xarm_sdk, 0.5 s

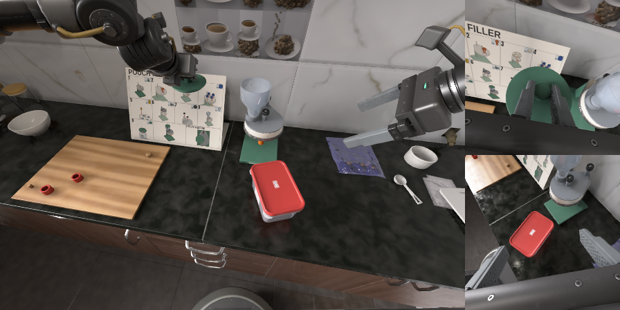R 428 -261 368, 41 49 -77, 83 -55 9, 110. L 669 122 347, 75 -15 -64, -19 -98 1, 23. Base. Camera 128 -1 612, 66 -1 -75, -1 -100 0
right.set_servo_cartesian([427.8, -260.7, 367.7, 173.1, -39.3, 61.0])
right.set_gripper_position(850)
left.set_servo_cartesian([668.7, 121.6, 347.2, 178.7, -49.9, -10.0])
left.set_gripper_position(181)
base.move(0.0, 0.0, 0.0)

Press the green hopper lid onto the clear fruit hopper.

right.set_servo_cartesian([427.9, -260.8, 368.0, 173.1, -39.3, 61.0])
left.set_servo_cartesian([676.2, -4.7, 385.1, 178.3, -50.3, -22.1])
left.set_gripper_position(0)
